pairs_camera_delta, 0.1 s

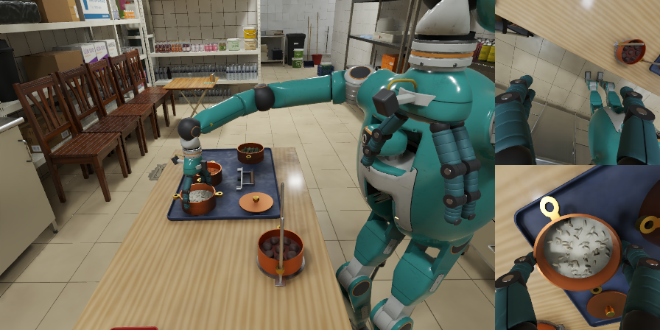R -171 99 996, 2 89 46, 36 -43 83, 117, tips 0 -67 145, 12 67 147, -12 67 147. L 217 20 396, 3 89 46, -37 -42 83, 126, tips 0 75 145, 12 -74 147, -12 -74 147. Base. Camera 593, -3 -89 -46

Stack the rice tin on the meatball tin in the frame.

R: position x=+0 y=-1 z=+0 grip=-17 thumb thumb_x=+0 thumb_y=+18 thumb_z=+5 index index_x=+0 index_y=-12 index_z=+5 middle middle_x=+0 middle_y=-15 middle_z=+4 | L: position x=+0 y=+0 z=+0
